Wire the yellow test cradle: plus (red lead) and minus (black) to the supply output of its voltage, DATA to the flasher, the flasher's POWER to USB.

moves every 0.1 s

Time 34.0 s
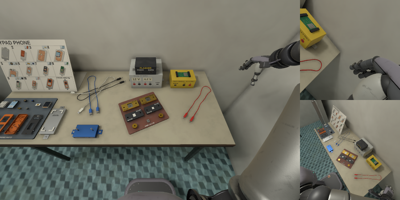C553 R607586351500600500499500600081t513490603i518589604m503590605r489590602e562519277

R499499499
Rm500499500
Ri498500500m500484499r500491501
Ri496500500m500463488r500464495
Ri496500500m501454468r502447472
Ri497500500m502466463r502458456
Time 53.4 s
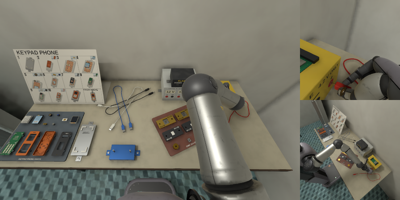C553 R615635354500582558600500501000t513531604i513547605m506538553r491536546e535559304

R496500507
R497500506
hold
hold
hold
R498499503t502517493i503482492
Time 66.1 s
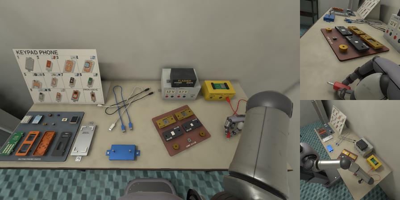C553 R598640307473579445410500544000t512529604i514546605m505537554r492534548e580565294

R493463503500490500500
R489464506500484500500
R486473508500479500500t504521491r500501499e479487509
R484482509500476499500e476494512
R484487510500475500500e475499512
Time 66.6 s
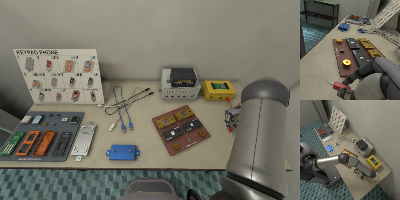C553 R594628310489579440402501519000t513529604i514547605m505538553r492536547e573557296

R484489509500475500500
R484490508499476500500
R484490508500476500500
R484490509500476500500
R484489509500475500500
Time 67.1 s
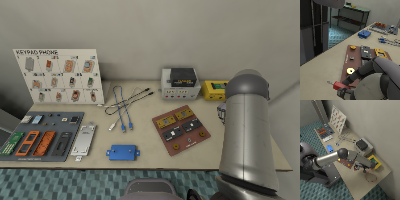C553 R588624314510579440401500484000t513529604i514547605m505538553r492536547e563556300

R484490508500475500500
R484490508500475500500
R484490507500476500500e470495505
R484490507500476500500e472493503
R484491507500476499500e475490501
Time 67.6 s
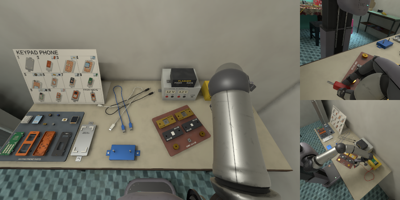C553 R583620317531579447413500450000t513529604i514547605m505538553r492536547e551554302

R484491508500475499500e478488499
R485492508500475500500e475491499
R485493507500475500500e473492499
R484494507500475500500e475490497
R484494506500476500500e482486495
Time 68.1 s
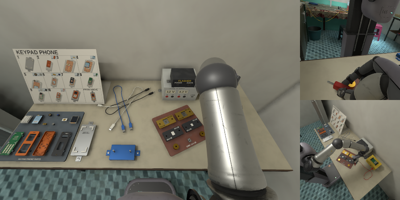C553 R577618321548579461437500423000t513529604i514547605m505538553r492536547e541549302

R485495507500476500500e487484494
R485496506500476500500e488484494
R485497507500475499500e490484493
R485498507500475499500e493484492
R485499506500475500500e497484492
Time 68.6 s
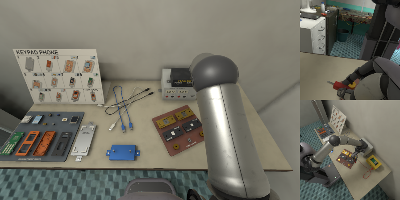C553 R572617325559578480468500405000t513529604i514547605m505538553r492536547e536543299

R486499506500476500500e496486493
R486500506500476500500e496487493
R486501507500475500500e495488493
R486502507500475500500e496489494
R486503507500475500500e497490494
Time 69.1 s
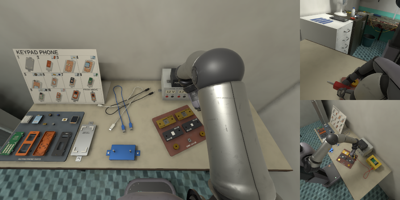C553 R567617329562578502503500400000t513529604i514547605m505538553r492536547e534538296

R486503506500476500500e499490494
R486504506500476500500e500491495
R487505506500476500500
R487506507500475500500e494493495
R487507507500475500500t505521491r500501500e497494495
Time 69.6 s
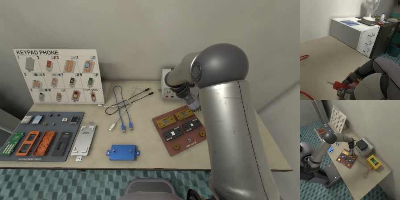C553 R561620332557578523538500407000t513529604i514547605m505538553r492536547e533534294

R487508507500475500500e497495496
R488508507500475500500e494495496
R488509507500475500500e494496496
R488509506500476500500e499497497
R487510506500476500500e499498498
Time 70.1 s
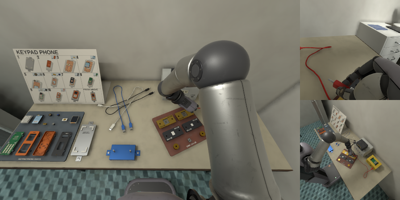C553 R556624336546579542568500427000t516529604i514547606m505538553r492536547e532532292

R488510507500476500500t501521491e496497498
R488510507500475500500e491497497
R488510507500475500500e491498497
R488510507500475500500e499499499
R488510508500475500500e502500500
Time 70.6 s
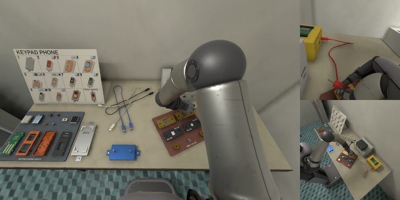C553 R550628340528579555589499455000t515529604i514547606m505538553r492536547e529531291

R488510508500475500500
R488510508500475500500
R488510508500476500500
R489510508500476500500t500521491i504478489
R491508506500480500500e496502500
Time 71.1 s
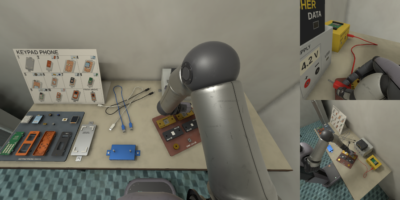C553 R545633344507579561599499489000t514529604i514547606m505538553r492536547e527532291

R493506505500484500500
R495503503500490500500
hold
R499500500
hold
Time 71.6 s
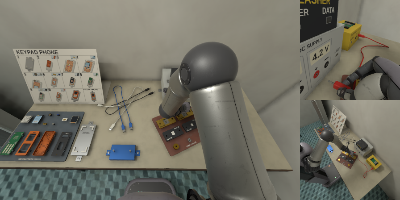C553 R543634345500579562600499501000t514529604i514547606m505538553r492536547e527532291

hold
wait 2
R500499502
R500499506
R500499511499501500500
R500498514498501500500
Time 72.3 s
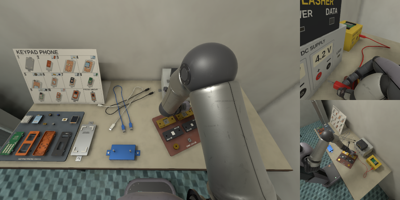C553 R543634347500579561600499501000t514529604i514547606m505538553r492536547e527533292

R500498513
R500499511
R500499506
R500499503
hold
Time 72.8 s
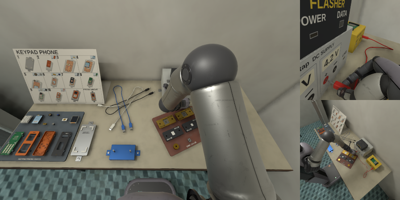C553 R544634351500580560600499500000t514529604i514547606m505538553r492536547e528534292

R500499500500500500500
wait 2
R499499500
R498499501
R498499502
R499499502
R499499503t501520492
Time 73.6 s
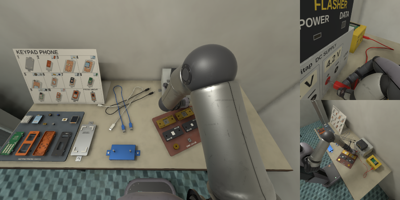C553 R543634352500580560600499500000t514529604i514547606m505538553r492536547e528534293

R500499503
hold
hold
hold
R499500502t502524489i505474486
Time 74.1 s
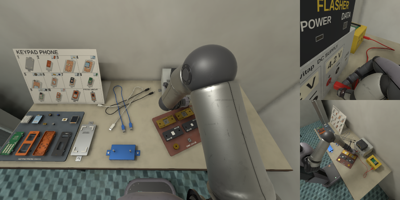C553 R544634352500580560600499500000t513529604i514547605m505538553r492536547e528534293

R499500505t503530485i507469481
R499500507t503531484i507468480
R499500508t504532483i507467479
hold
R498501506
